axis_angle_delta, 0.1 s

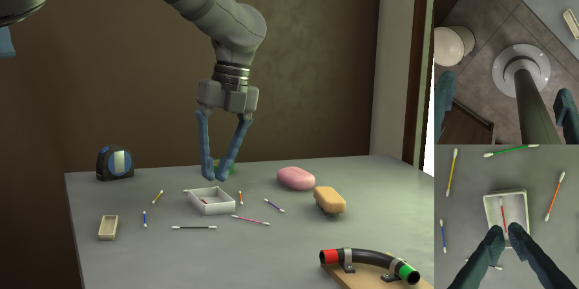R 607 -248 63, -15 10 -98, 68 -71 -17, 6. L 391 67 289, 0 0 -100, -34 -94 0, 124. Camera -480 -682 405, 90 36 -24, 37 -93 1

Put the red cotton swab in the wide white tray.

right position: 0.8 -0.5 4.6; rotation: -0.25 -0.95 0.18 0.1; gripper: 4.6
left position: 0.0 0.0 0.0
